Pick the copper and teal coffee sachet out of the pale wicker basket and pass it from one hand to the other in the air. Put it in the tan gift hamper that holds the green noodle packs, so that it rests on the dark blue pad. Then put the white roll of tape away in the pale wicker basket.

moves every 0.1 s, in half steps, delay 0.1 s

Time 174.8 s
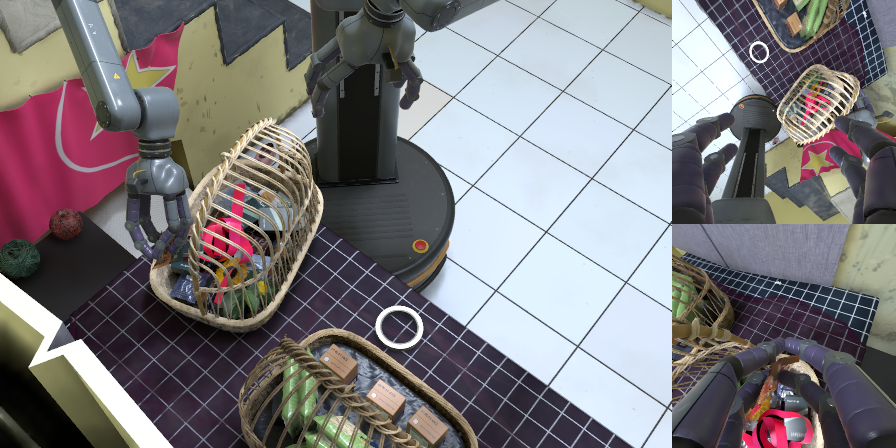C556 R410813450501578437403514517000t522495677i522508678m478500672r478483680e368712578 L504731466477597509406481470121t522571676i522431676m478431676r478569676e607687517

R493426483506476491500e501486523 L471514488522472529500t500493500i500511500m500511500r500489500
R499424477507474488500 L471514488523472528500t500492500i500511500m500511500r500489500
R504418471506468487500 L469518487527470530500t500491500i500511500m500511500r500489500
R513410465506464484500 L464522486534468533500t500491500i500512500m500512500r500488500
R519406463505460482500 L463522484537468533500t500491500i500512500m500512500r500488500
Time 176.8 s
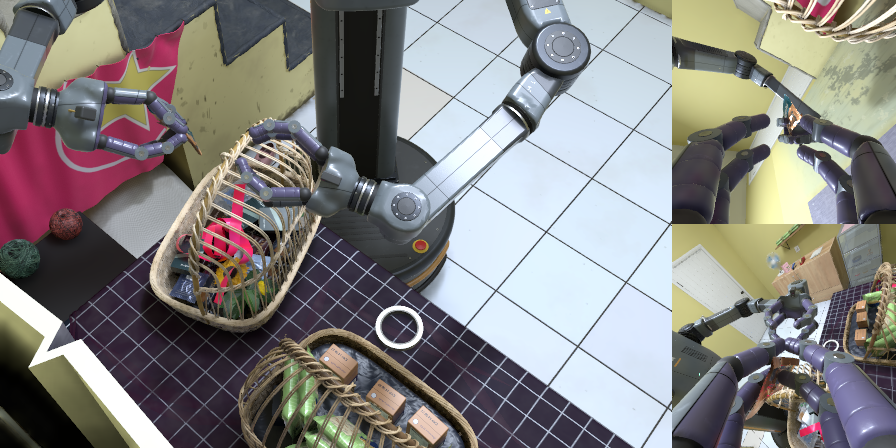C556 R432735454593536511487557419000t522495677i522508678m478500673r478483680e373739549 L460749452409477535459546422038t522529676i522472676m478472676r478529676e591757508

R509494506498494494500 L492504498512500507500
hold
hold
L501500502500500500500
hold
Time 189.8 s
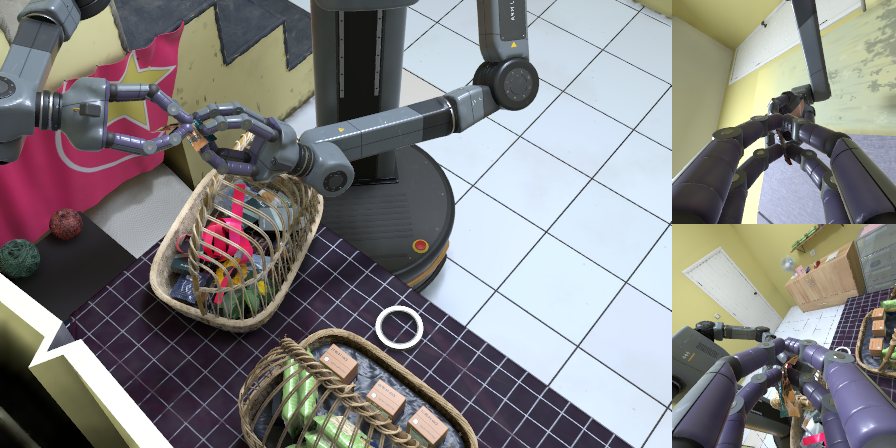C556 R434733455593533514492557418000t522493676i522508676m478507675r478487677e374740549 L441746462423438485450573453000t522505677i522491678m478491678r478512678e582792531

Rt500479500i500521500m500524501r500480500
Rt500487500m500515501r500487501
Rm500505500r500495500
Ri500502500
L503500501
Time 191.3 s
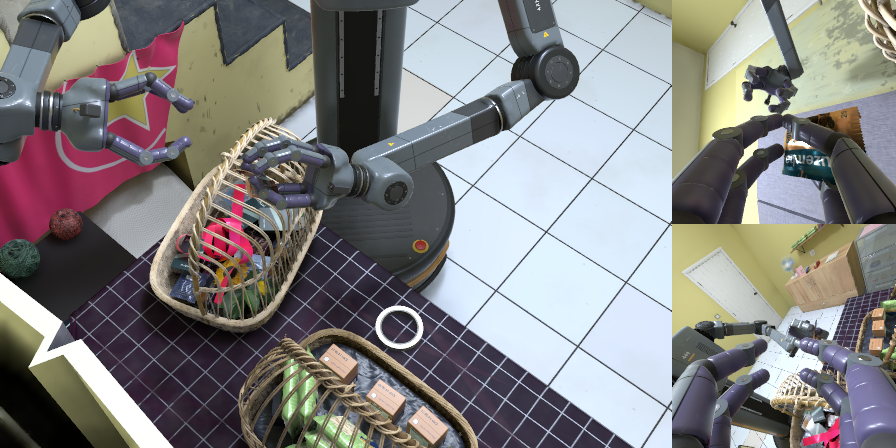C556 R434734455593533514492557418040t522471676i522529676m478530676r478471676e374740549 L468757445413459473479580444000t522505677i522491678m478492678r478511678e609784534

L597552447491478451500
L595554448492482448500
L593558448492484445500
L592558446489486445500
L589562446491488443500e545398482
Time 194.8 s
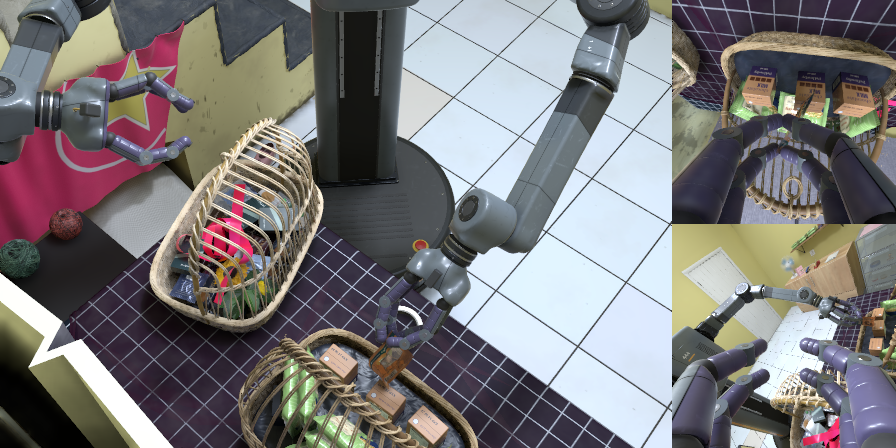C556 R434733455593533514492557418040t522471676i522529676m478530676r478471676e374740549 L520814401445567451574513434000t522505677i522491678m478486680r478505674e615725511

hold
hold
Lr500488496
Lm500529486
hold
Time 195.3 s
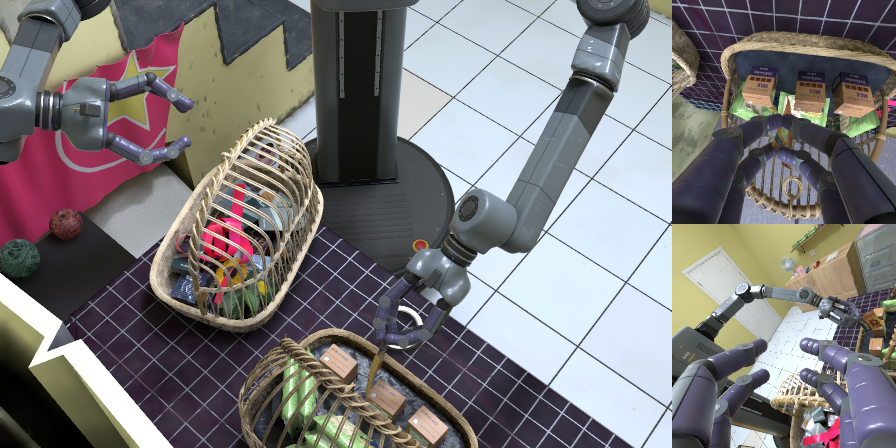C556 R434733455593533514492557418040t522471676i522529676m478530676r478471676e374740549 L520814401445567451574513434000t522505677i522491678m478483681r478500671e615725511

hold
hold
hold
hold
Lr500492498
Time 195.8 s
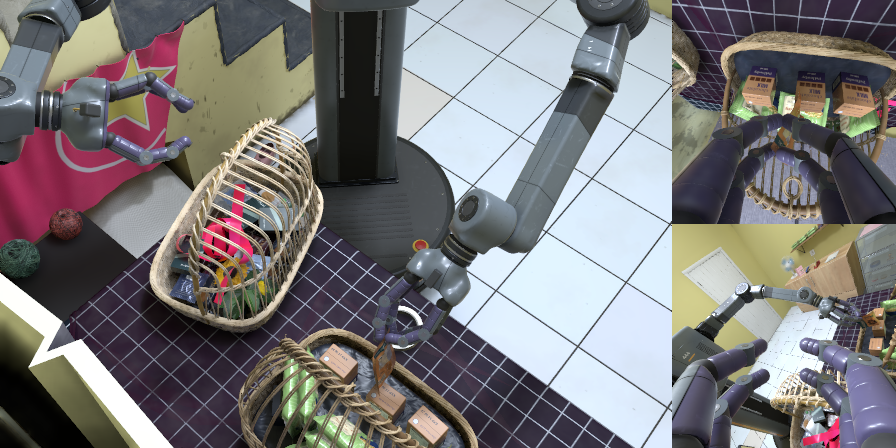C556 R434733455593533514492557418040t522471676i522529676m478530676r478471676e374740549 L520814401445567451574513434000t522505677i522491678m478482682r478498670e615725511

hold
hold
hold
hold
hold
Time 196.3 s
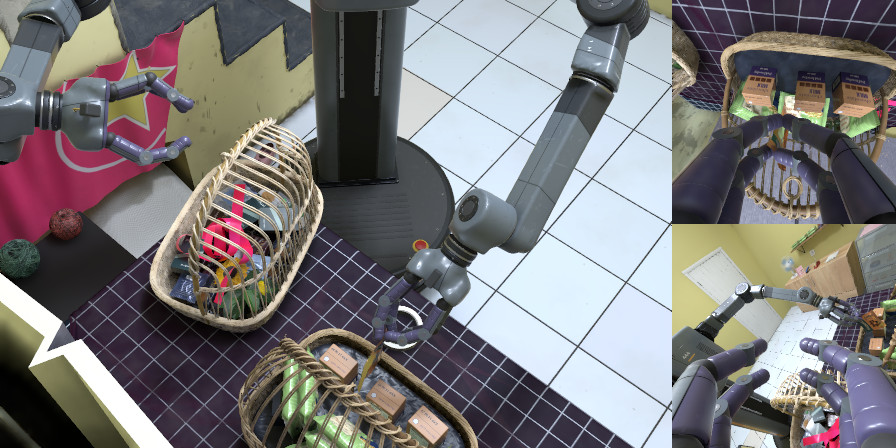C556 R434733455593533514492557418040t522471676i522529676m478530676r478471676e374740549 L520814401445567451574513434000t522505677i522491678m478481682r478496669e615725511

hold
hold
hold
hold
hold
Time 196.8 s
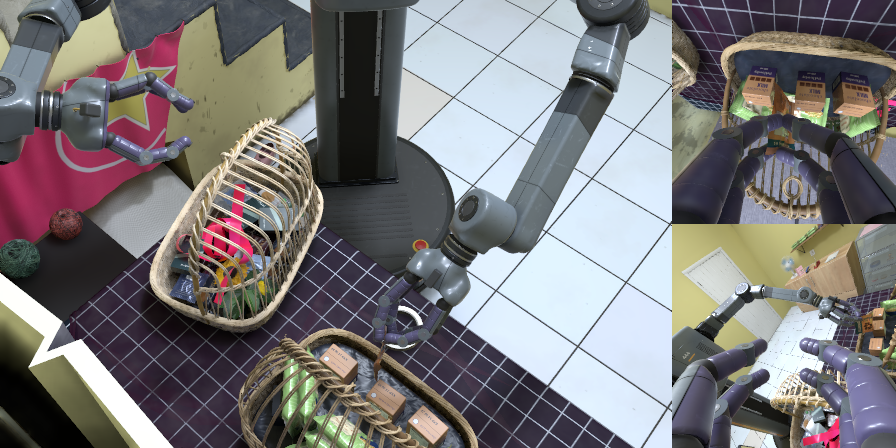C556 R434733455593533514492557418040t522471676i522529676m478530676r478471676e374740549 L520814401445567451574513434000t522505677i522491678m478482682r478499671e615725511

hold
hold
Lr500491497
hold
hold
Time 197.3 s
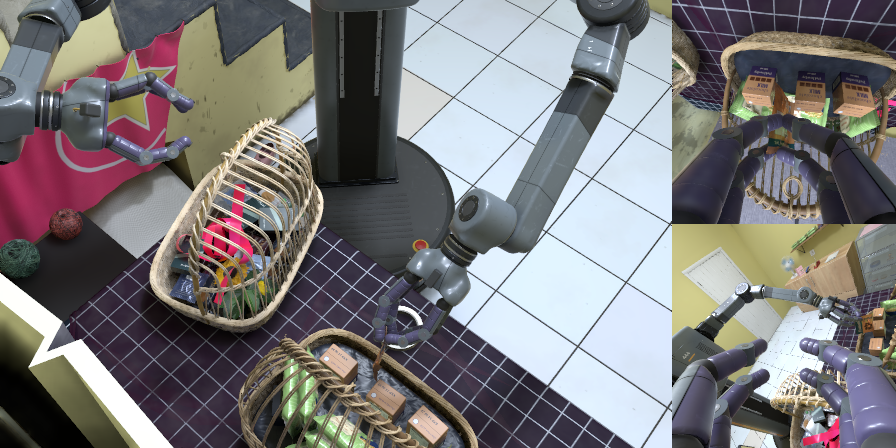C556 R434733455593533514492557418040t522471676i522529676m478530676r478471676e374740549 L520814401445567451574513434000t522505677i522491678m478482681r478500672e615725511

hold
hold
hold
hold
hold
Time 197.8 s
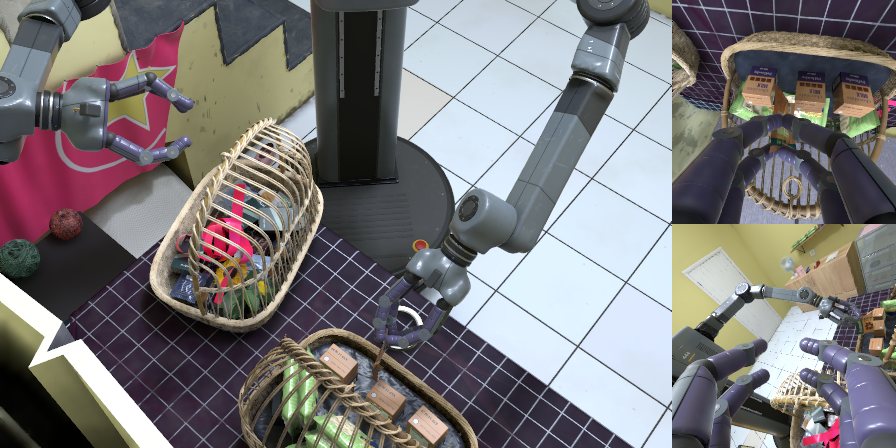C556 R434733455593533514492557418040t522471676i522529676m478530676r478471676e374740549 L520814401445567451574513434000t522505677i522491678m478486680r478505675e615725511

Lr500483492
Lm500523489
hold
hold
hold
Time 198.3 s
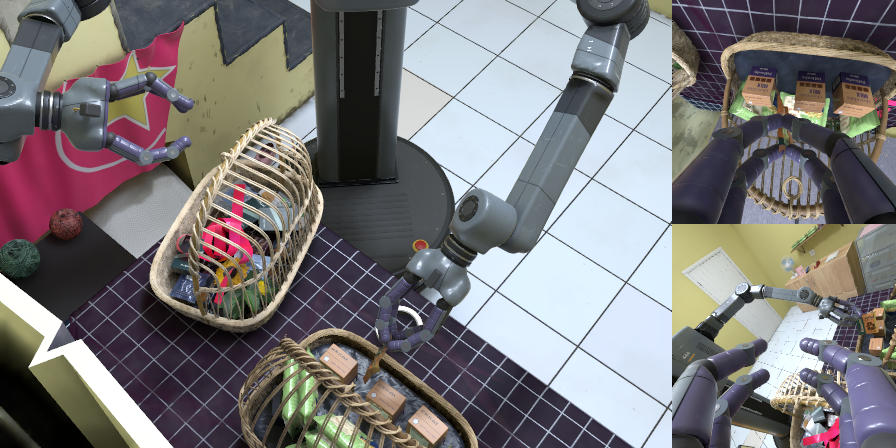C556 R434733455593533514492557418040t522471676i522529676m478530676r478471676e374740549 L520814401445567451574513434000t522505677i522491678m478492677r478511678e615725511

hold
hold
Lm500521490
Lm500523489
hold
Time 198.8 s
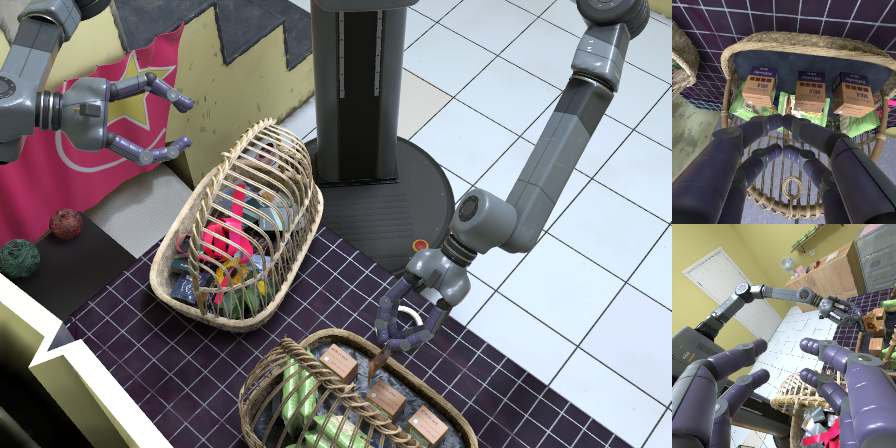C556 R434733455593533514492557418040t522471676i522529676m478530676r478471676e374740549 L520814401445567451574513434000t522505677i522491678m478489679r478508676e615725511

hold
hold
hold
hold
hold
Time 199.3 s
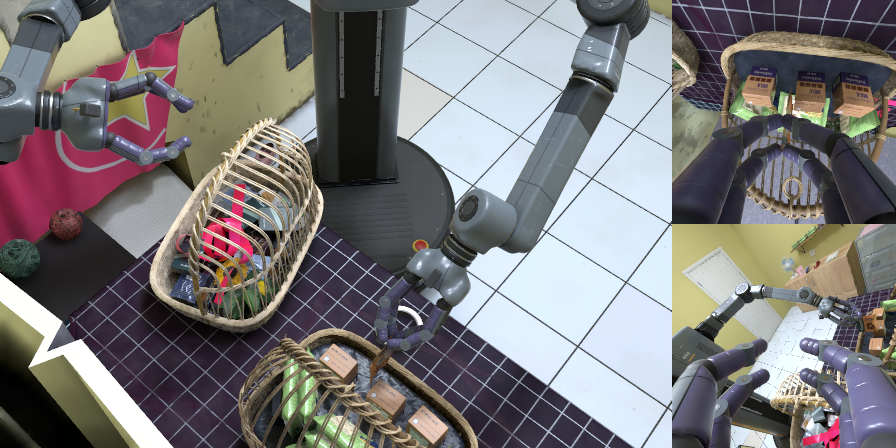C556 R434733455593533514492557418040t522471676i522529676m478530676r478471676e374740549 L520814401445567451574513434000t522505677i522491678m478488679r478508676e615725511

hold
hold
hold
hold
hold
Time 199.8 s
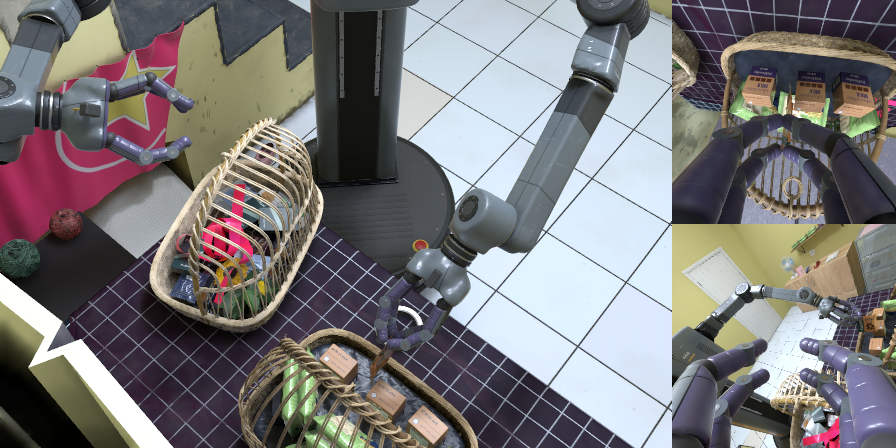C556 R434733455593533514492557418040t522471676i522529676m478530676r478471676e374740549 L520814401445567451574513434000t522505677i522491678m478488679r478508676e615725511

hold
hold
hold
hold
hold
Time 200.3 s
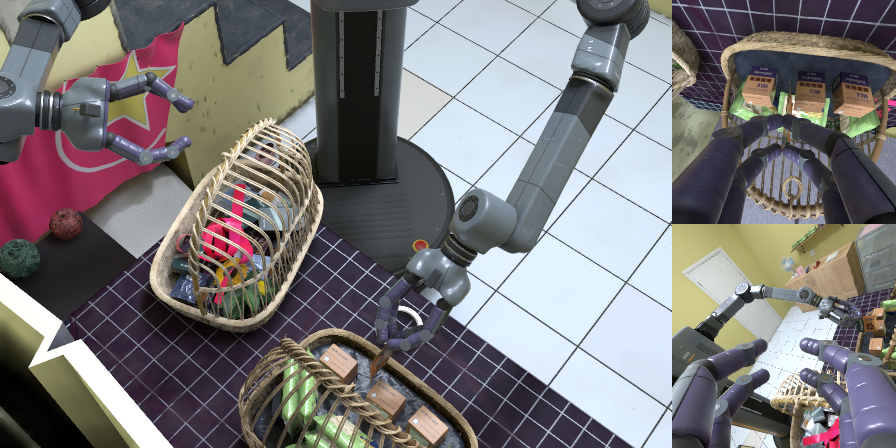C556 R434733455593533514492557418040t522471676i522529676m478530676r478471676e374740549 L520814401445567451574513434000t522505677i522491678m478488679r478508676e615725511

hold
hold
hold
hold
hold
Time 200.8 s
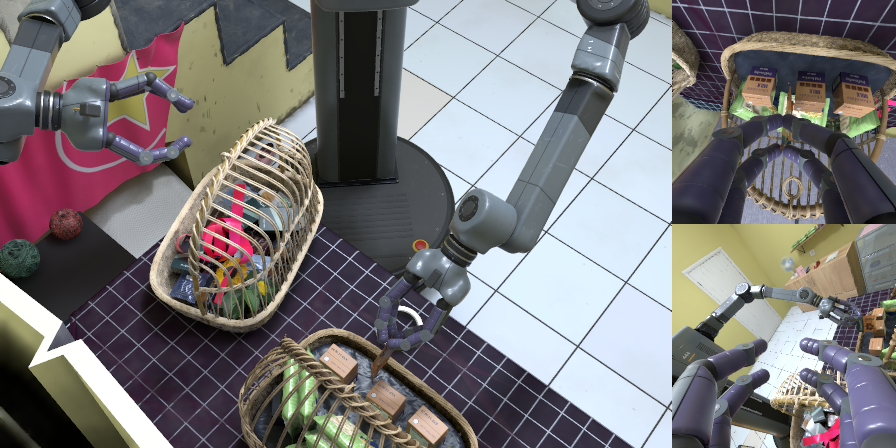C556 R434733455593533514492557418040t522471676i522529676m478530676r478471676e374740549 L520814401445567451574513434000t522505677i522491678m478489679r478508676e615725511

hold
hold
hold
hold
hold
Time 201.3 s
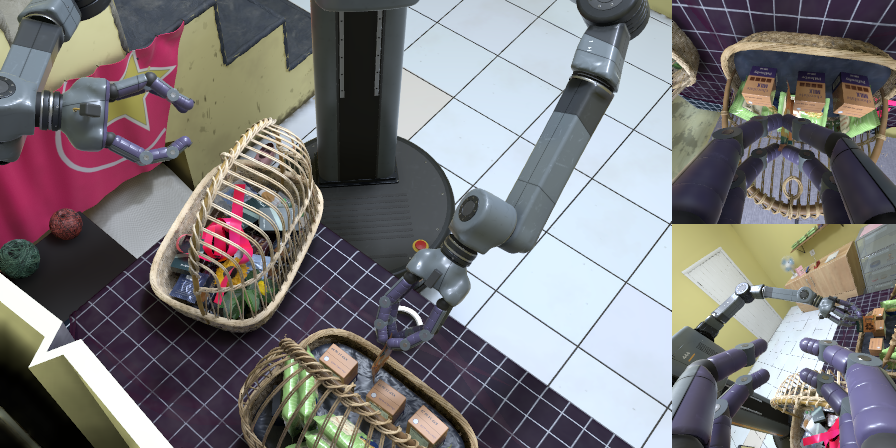C556 R434733455593533514492557418040t522471676i522529676m478530676r478471676e374740549 L520814401445567451574513434000t522505677i522491678m478488680r478507675e615725511

hold
hold
hold
hold
hold
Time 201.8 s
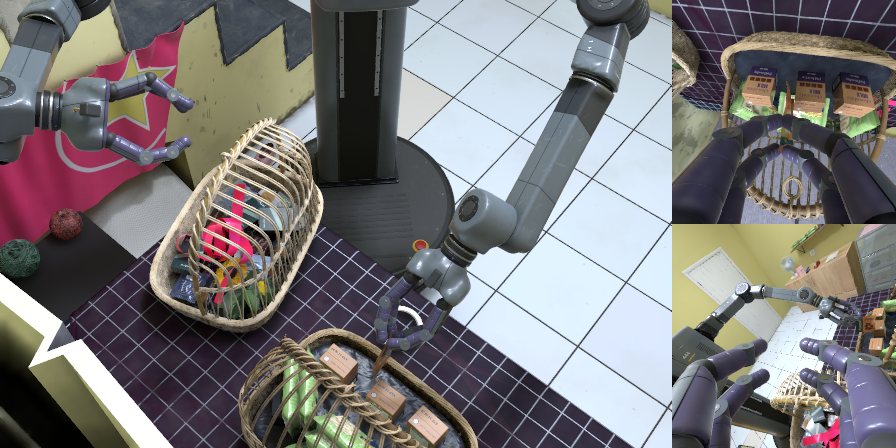C556 R434733455593533514492557418040t522471676i522529676m478530676r478471676e374740549 L520814401445567451574513434000t522504677i522491678m478488679r478508676e615725511

hold
hold
hold
hold
hold
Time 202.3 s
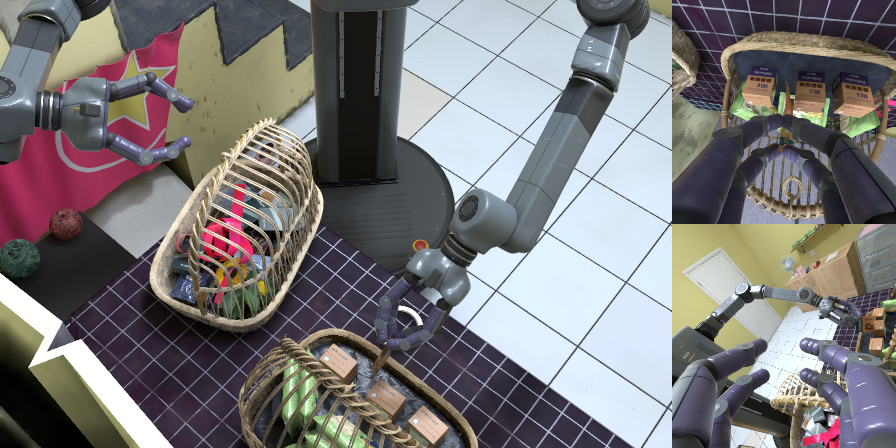C556 R434733455593533514492557418040t522471676i522529676m478530676r478471676e374740549 L520814401445567451574513434000t522504677i522491678m478488679r478508676e615725511

hold
hold
hold
hold
hold
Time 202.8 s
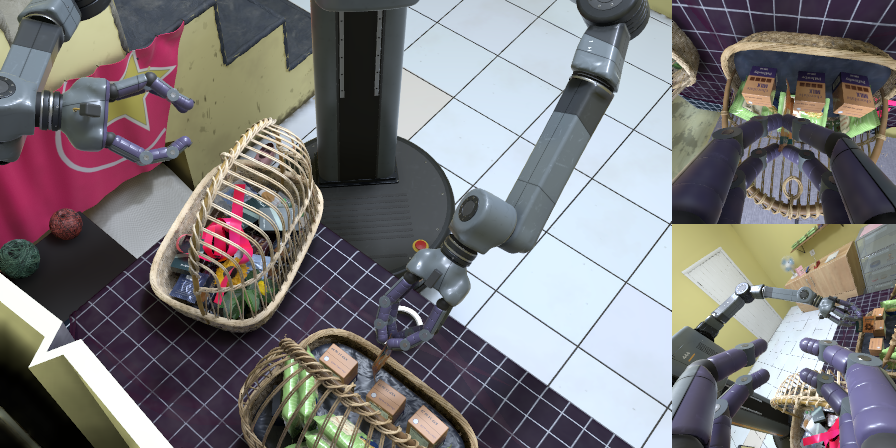C556 R434733455593533514492557418040t522471676i522529676m478530676r478471676e374740549 L520814401445567451574513434000t522504677i522491678m478487679r478507676e615725511

hold
hold
hold
hold
hold
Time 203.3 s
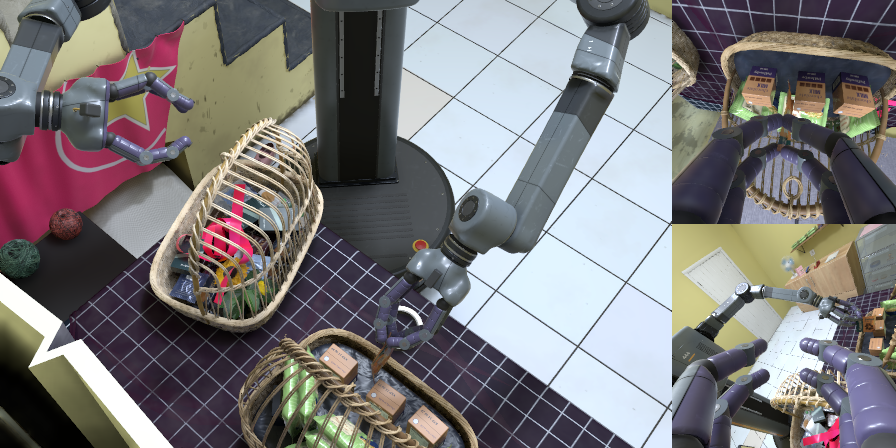C556 R434733455593533514492557418040t522471676i522529676m478530676r478471676e374740549 L520814401445567451574513434000t522504677i522491678m478486680r478505675e615725511

hold
hold
hold
hold
hold
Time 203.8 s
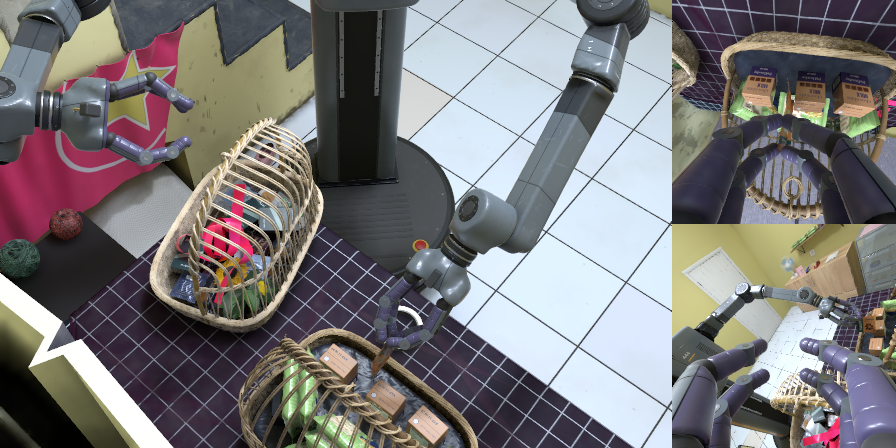C556 R434733455593533514492557418040t522471676i522529676m478530676r478471676e374740549 L520814401445567451574513434000t522504677i522491678m478486680r478506675e615725511

hold
hold
hold
hold
hold
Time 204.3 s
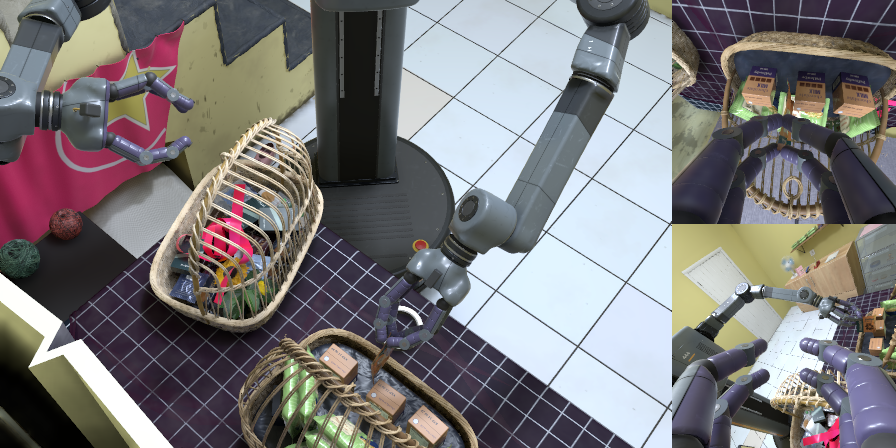C556 R434733455593533514492557418040t522471676i522529676m478530676r478471676e374740549 L520814401445567451574513434000t522504677i522491678m478486680r478505674e615725511

hold
hold
hold
hold
hold
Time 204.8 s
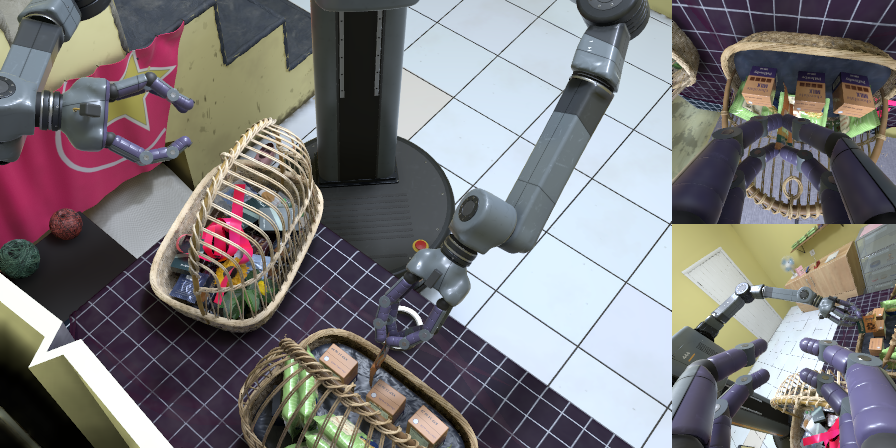C556 R434733455593533514492557418040t522471676i522529676m478530676r478471676e374740549 L520814401445567451574513434000t522504677i522491678m478485681r478504674e615725511

hold
Lr500487495
hold
hold
hold
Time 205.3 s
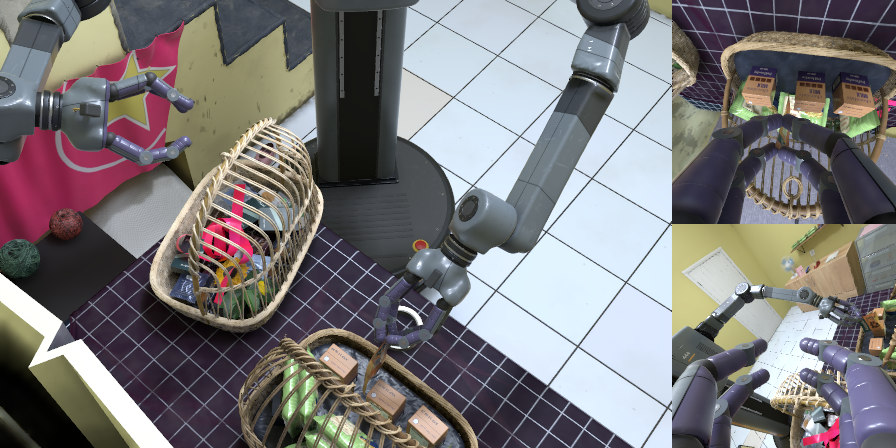C556 R434733455593533514492557418040t522471676i522529676m478530676r478471676e374740549 L520814401445567451574513434000t522504677i522491678m478484681r478501672e615725511

Lr500490497
hold
hold
hold
Lm500530486
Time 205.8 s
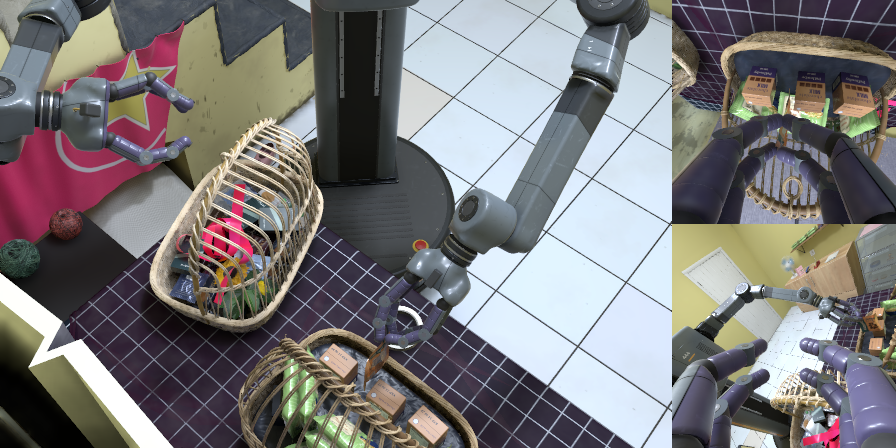C556 R434733455593533514492557418040t522471676i522529676m478530676r478471676e374740549 L520814401445567451574513434000t522504677i522491678m478483681r478500671e615725511

L501500502
L496504505
L490508507
L482518509
L479530509
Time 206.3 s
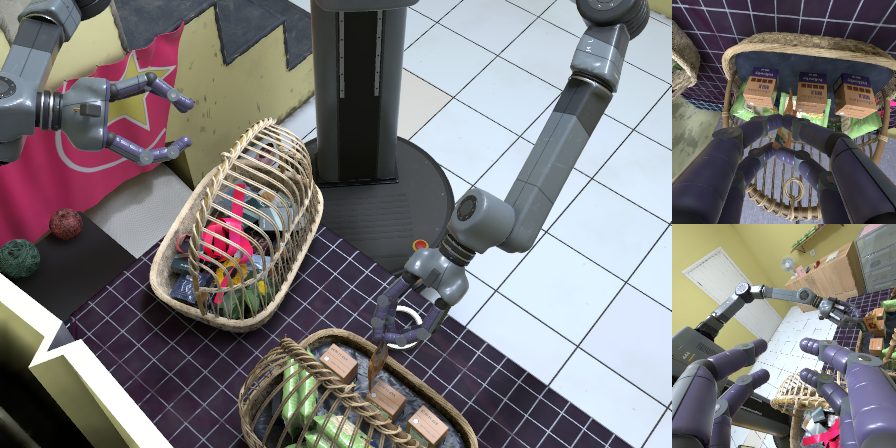C556 R434733455593533514492557418040t522471676i522529676m478530676r478471676e374740548 L519815402445567451574513434000t522504677i522491678m478482682r478498670e614726511

L481540508r500494500
L486546504
L489550502r500490496
L493548500
L494542499
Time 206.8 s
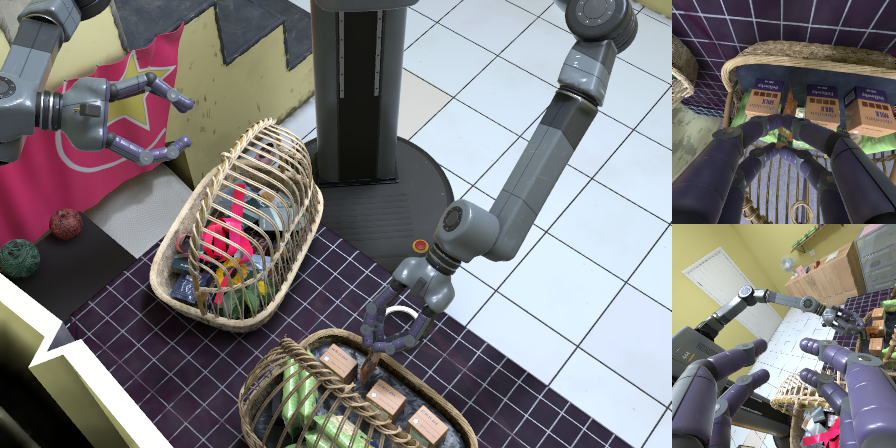C556 R434733455593533514492557418040t522471676i522529676m478530676r478471676e374740548 L515828403445568451574514434000t522504677i522491678m478485680r478504675e610735510

L497534499m500527487
L502528499499500498500
L507520496
L512512489
L517508486r500490497
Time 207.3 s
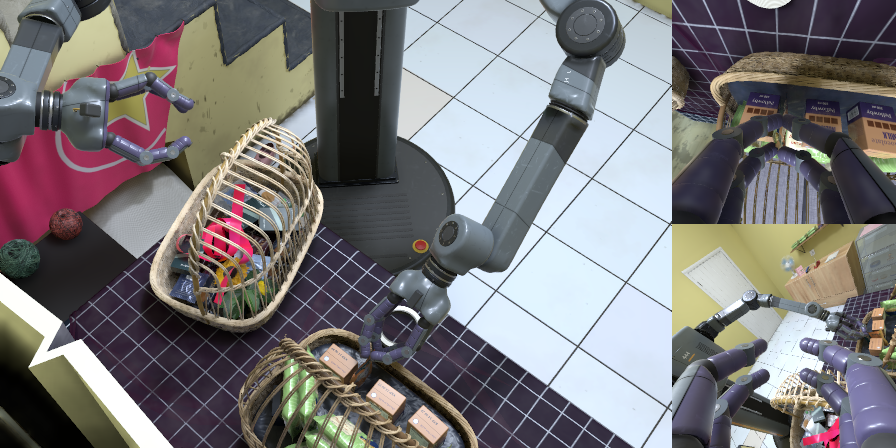C556 R434733455593533514492557418040t522471676i522529676m478530676r478471676e374740548 L515836402445568451574513434000t522504677i522491678m478483681r478501671e608742510

L517504486
L514502488
hold
L502500499
hold
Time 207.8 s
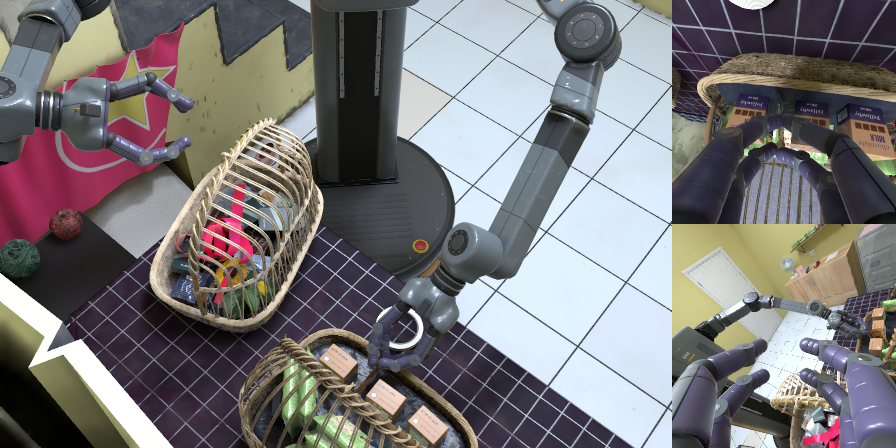C556 R434733455593533514492557418040t522471676i522529676m478530676r478471676e374740548 L518836399445568451574513434000t522504677i522491678m478483681r478500671e608744510

hold
hold
hold
hold
hold
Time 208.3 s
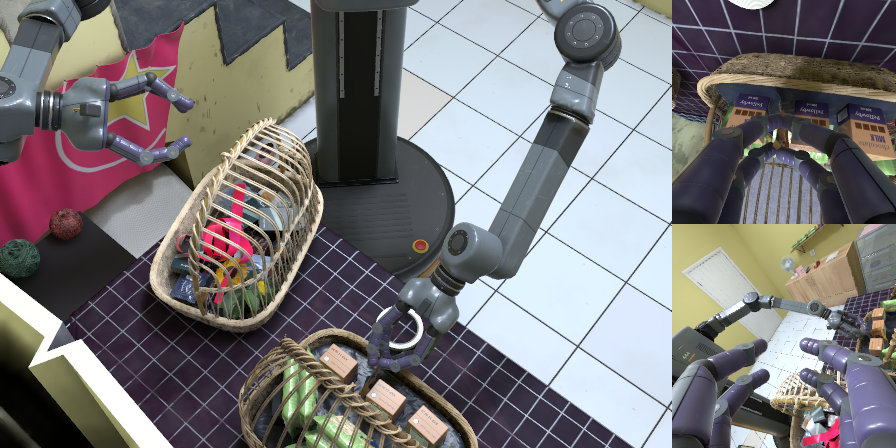C556 R434733455593533514492557418040t522471676i522529676m478530676r478471676e374740548 L518837399445568451574513434000t522504677i522491678m478482681r478499671e608744510

hold
hold
hold
hold
hold
hold
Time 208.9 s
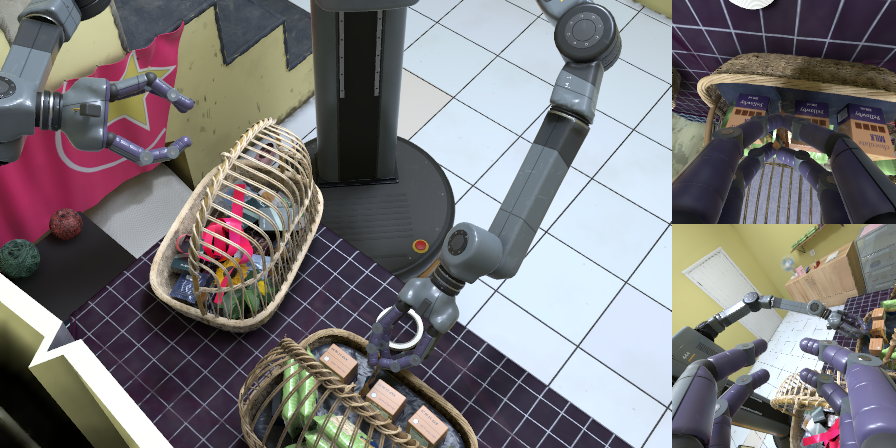C556 R434733455593533514492557418040t522471676i522529676m478530676r478471676e374740548 L518836399445568451574513434000t522504677i522491678m478482681r478499671e608744510

hold
hold
hold
hold
hold
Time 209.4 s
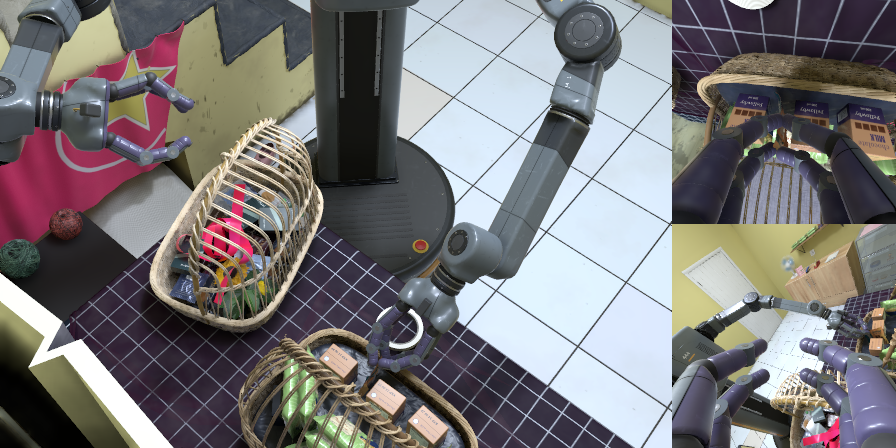C556 R434733455593533514492557418040t522471676i522529676m478530676r478471676e374740548 L518836399445568451574513434000t522504677i522491678m478482681r478500671e608744510

hold
hold
Lr500486494
hold
hold
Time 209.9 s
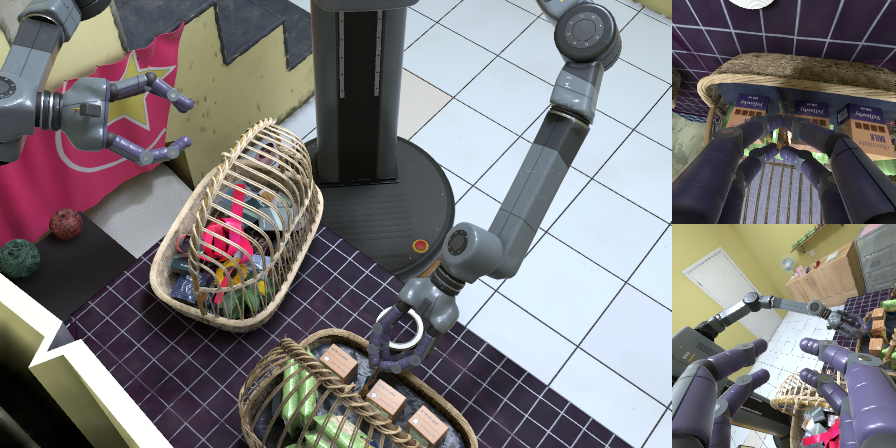C556 R434733455593533514492557418040t522471676i522529676m478530676r478471676e374740548 L518836399445568451574513434000t522504677i522491678m478485680r478504674e608744510

hold
hold
hold
hold
hold
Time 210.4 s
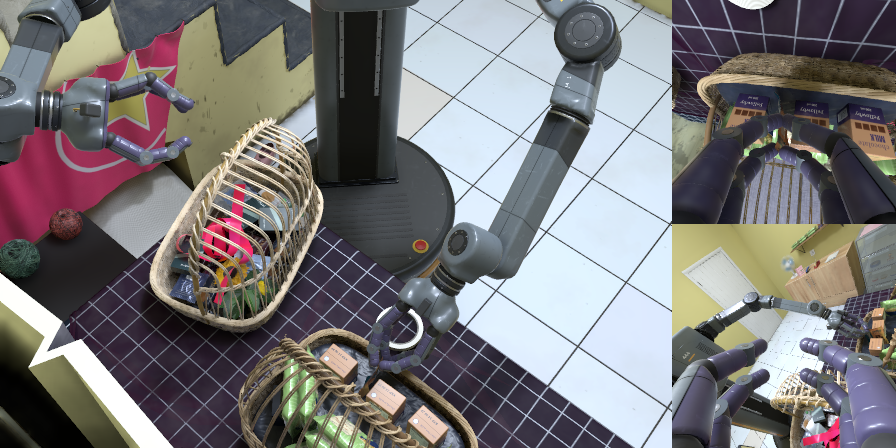C556 R434733455593533514492557418040t522471676i522529676m478530676r478471676e374740548 L518836399445568451574513434000t522504677i522491678m478485680r478503674e608744510

hold
hold
hold
hold
hold
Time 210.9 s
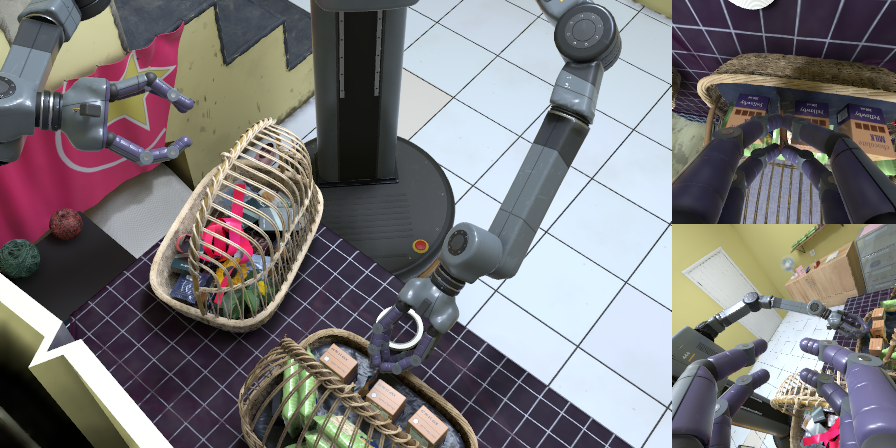C556 R434733455593533514492557418040t522471676i522529676m478530676r478471676e374740548 L518837399445568451574513434000t522504677i522491678m478488679r478507676e608744510

Lm500524489r500483492
hold
hold
hold
hold
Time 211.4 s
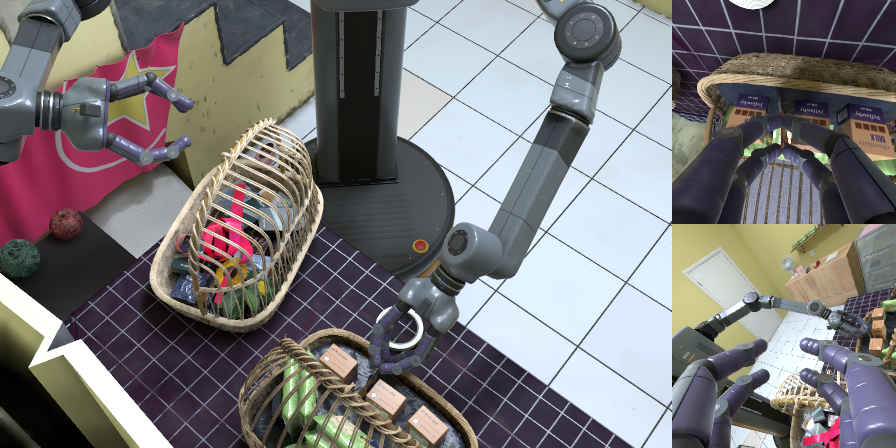C556 R434733455593533514492557418040t522471676i522529676m478530676r478471676e374740548 L518836399445568451574513434000t522504677i522491678m478489679r478508677e608744510

hold
hold
hold
hold
hold
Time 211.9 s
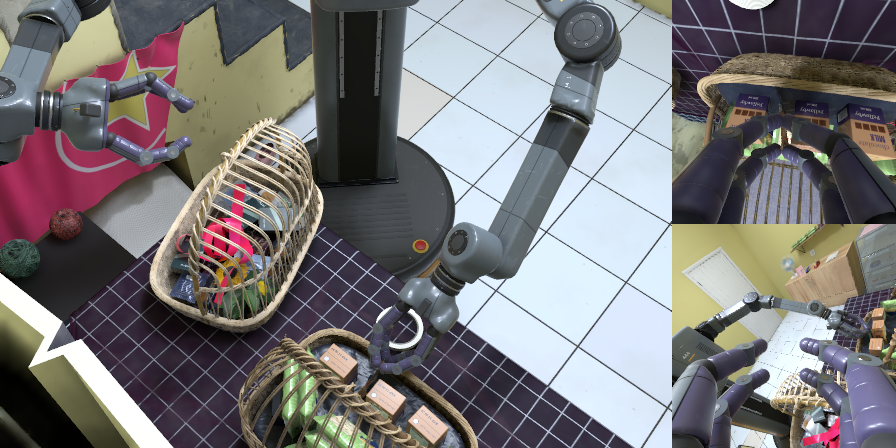C556 R434733455593533514492557418040t522471676i522529676m478530676r478471676e374740548 L518836399445568451574513434000t522504677i522491678m478488679r478507676e608744510

hold
hold
hold
hold
hold
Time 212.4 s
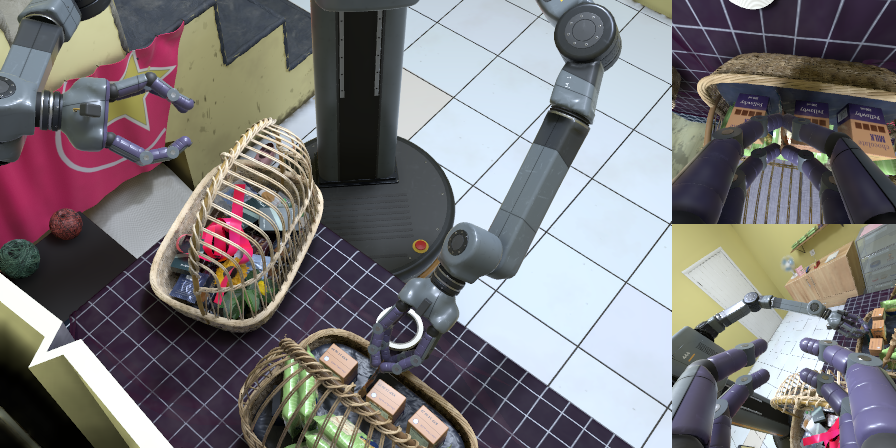C556 R434733455593533514492557418040t522471676i522529676m478530676r478471676e374740548 L518836399445568451574513434000t522504677i522491678m478487679r478505675e608744510

hold
hold
hold
hold
hold
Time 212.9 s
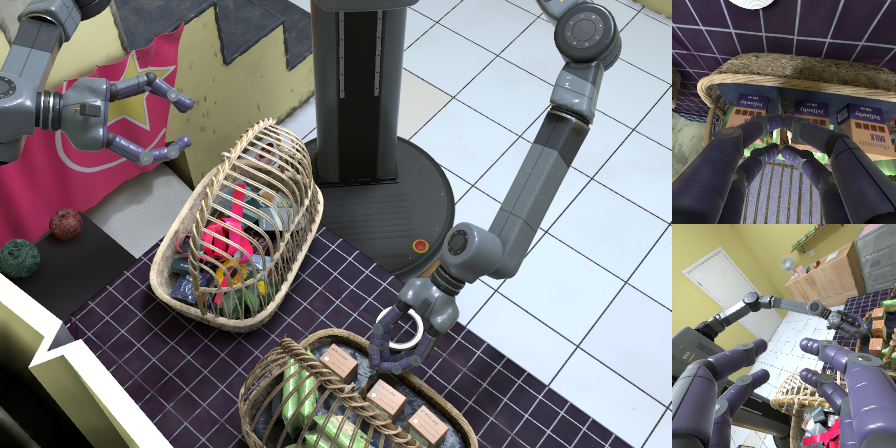C556 R434733455593533514492557418040t522471676i522529676m478530676r478471676e374740548 L518836399445568451574513434000t522504677i522491678m478487679r478507676e608744510

hold
hold
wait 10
Lt500490495i500516492m500518491r500486493
Lt500502498i500504496m500505495r500497497
Lt500512499i500492498m500494497r500509499
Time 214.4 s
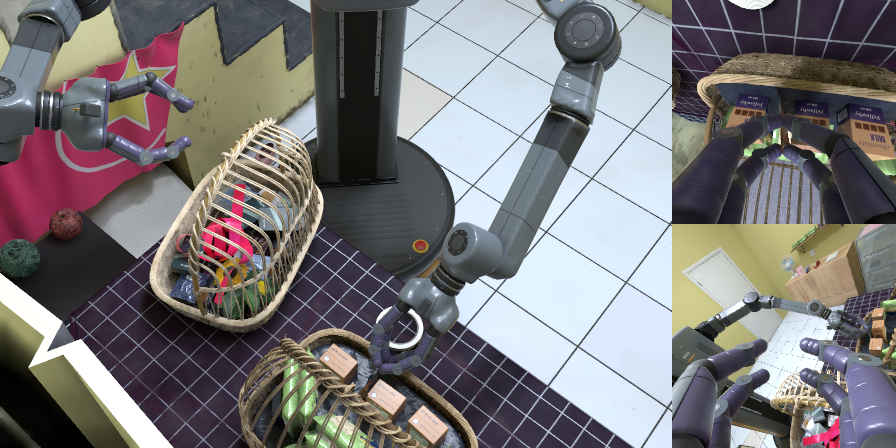C556 R434733455593533514492557418040t522471676i522529676m478530676r478471676e374740548 L518837399445568451574513434000t522505677i522491678m478490678r478508677e608744510

Lt500513499i500490499m500490498r500512500
Lt500511500i500490500m500489500r500513501
Lm500493500r500507500
Lm500498500r500502500
hold
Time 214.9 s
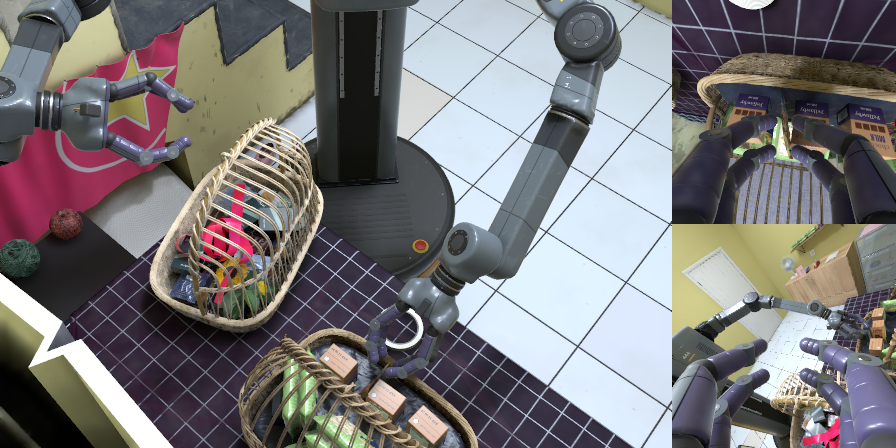C556 R434733455593533514492557418040t522471676i522529676m478530676r478471676e374740548 L518836399445568451574513434019t522519676i522481676m478480676r478520676e608744510

Lr500499500
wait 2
R513506494505502504500t500494500i500506500m500505500r500494500 L505496504t500505500i500495500m500495500r500505500
R526514485509506511500t500486500i500514500m500514500r500486500 L510490508
R552526473516512521500t500478500i500522500m500521500r500478500 L515480512
R571538462523518531500t500475500i500526500m500526500r500474500 L521468517t500502500
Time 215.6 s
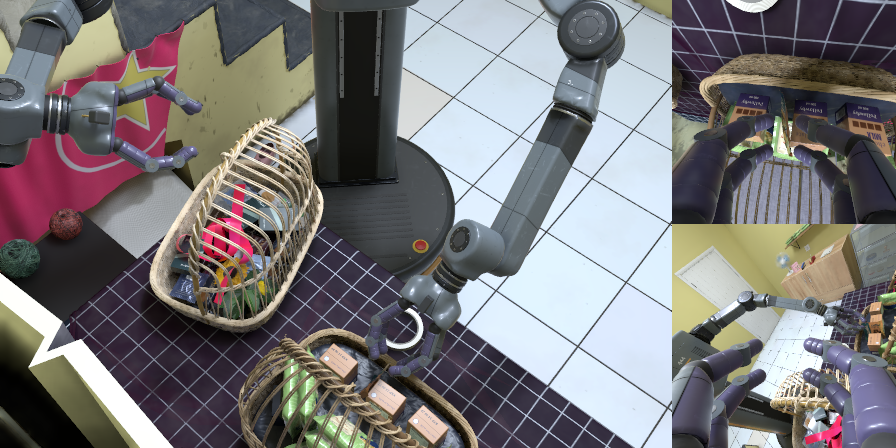C556 R440737451591539512484562423064t522457676i522541676m478541676r478459676e375741545 L520834401445568451574513434028t522524676i522476676m478476676r478524676e611741511

R587554457527524537500t500474500i500528500m500528500r500472500e519500461 L527452523
R593564452528530542500t500479500i500522500m500522500r500478500e523498456 L534438523
R594570454525534541500e525496455 L543428517
R594574457525536541500r500494499 L550420507
R593578460524540539500 L562414492
